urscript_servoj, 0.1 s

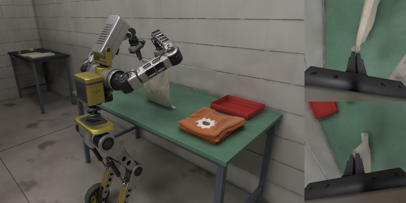R joints 124 35 -89 100 -80 94 -28, 456 -121 1160, 40 2 -92, -92 -6 -40, 4. L joints 122 38 -85 104 99 -99 -20, 441 142 1160, 39 2 -92, -92 -6 -40, 2. Torso joints 373. Base. Camera -664 -1265 1506, 61 71 -36, 75 -66 -2
servoj([2.1612, 0.6174, -1.5489, 1.7512, -1.3932, 1.6486, -0.4834]) # right
rq_move(246) # right
servoj([2.1347, 0.6696, -1.4884, 1.8164, 1.7281, -1.7343, -0.3518]) # left
rq_move(250) # left
set_torso([0.373])
set_base([0.000, 0.000, 0.0000])

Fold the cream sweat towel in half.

servoj([2.1553, 0.6488, -1.5391, 1.8322, -1.3450, 1.6657, -0.4285]) # right
rq_move(255) # right
servoj([2.1439, 0.6906, -1.5004, 1.8876, 1.7904, -1.7346, -0.2959]) # left
rq_move(255) # left
set_torso([0.372])
set_base([0.000, 0.000, -0.0001])
